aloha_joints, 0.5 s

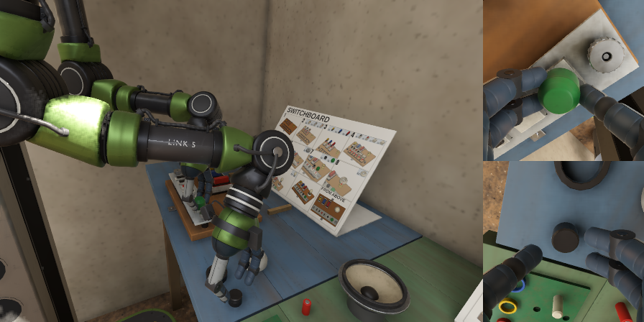R joints 17 -20 100 -25 -112 -40, 244 -316 865, 0 0 -100, 94 34 0, 34, tips 0 -26 146, 12 25 146, -12 25 146. L joints -45 -5 92 37 -90 83, 280 -63 888, 4 2 -100, -77 -64 -5, 23, tips 0 19 144, 12 -21 146, -12 -21 146. Torso joints 806. Base. Camera 73 -599 1226, 49 79 -36, 85 -52 3
[-0.784, -0.089, 1.605, 0.649, -1.572, 1.457, 0.18, 0.000, 0.019, 0.144, 0.012, -0.021, 0.146, -0.012, -0.021, 0.146, 0.298, -0.342, 1.747, -0.433, -1.960, -0.693, 0.27, 0.000, -0.026, 0.146, 0.012, 0.025, 0.146, -0.012, 0.025, 0.146, 0.806, 0.000, 0.000, 0.000]

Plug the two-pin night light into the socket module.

[-0.780, -0.089, 1.600, 0.651, -1.571, 1.450, 0.25, 0.000, 0.024, 0.144, 0.012, -0.026, 0.146, -0.012, -0.026, 0.146, 0.298, -0.342, 1.747, -0.433, -1.961, -0.694, 0.27, 0.000, -0.025, 0.146, 0.012, 0.025, 0.146, -0.012, 0.025, 0.146, 0.806, 0.000, 0.000, 0.000]
